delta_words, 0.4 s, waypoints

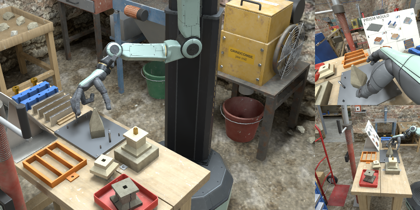R -261 919 1339, 20 72 -67, -96 0 -28, 102, tips 20 -4 148, 31 116 150, 8 117 150, -14 48 80. Camera 1023, 0 56 83, 100 0 0

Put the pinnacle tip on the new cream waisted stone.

R right 11 down 44 near 30 cw 2 close 26t500515500i500486500m500486500r500500500
